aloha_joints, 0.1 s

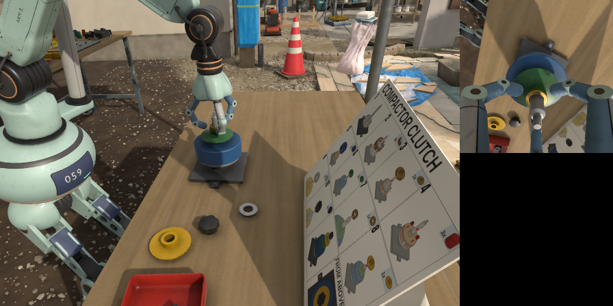R joints -13 24 93 -3 53 2, 492 115 122, 1 0 -100, 98 21 1, 47, tips 0 -31 132, 27 15 132, -27 16 132. Torso joints 216. Base. Camera 837 -500 480, -38 76 -52, 91 42 -6
[-0.227, 0.415, 1.624, -0.052, 0.923, 0.039, 0.33, 0.000, -0.031, 0.132, 0.027, 0.015, 0.132, -0.027, 0.016, 0.132, 0.216, 0.000, 0.000, 0.000]

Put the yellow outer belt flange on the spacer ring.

[-0.228, 0.401, 1.616, -0.051, 0.945, 0.038, 0.33, 0.000, -0.032, 0.132, 0.027, 0.016, 0.133, -0.027, 0.016, 0.132, 0.216, 0.000, 0.000, 0.000]
